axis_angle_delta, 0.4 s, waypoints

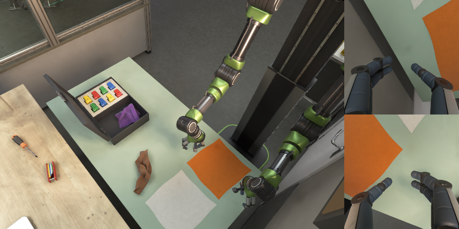R 548 -122 942, 7 -8 -99, 70 -70 11, 40, tips 0 -29 146, 12 28 147, -12 28 147. L 552 248 932, 12 18 -98, -56 -80 -22, 40, tips 0 29 145, 12 -28 146, -12 -28 147. Base. Camera 1026 183 2084, -40 -39 -83, -73 68 3

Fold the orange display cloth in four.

right position: -2.4 3.4 -2.9; rotation: 0.03 0.10 0.99 19.7; thumb: 0.0 0.0 0.0; index: 0.0 0.0 0.0; middle: 0.0 0.0 0.0
left position: -1.6 -5.2 -2.7; rotation: -0.03 0.16 -0.99 28.0; gripper: 4.0; thumb: 0.0 0.0 0.0; index: 0.0 0.0 0.0; middle: 0.0 0.0 0.0
base: 0.0 0.0 0.0
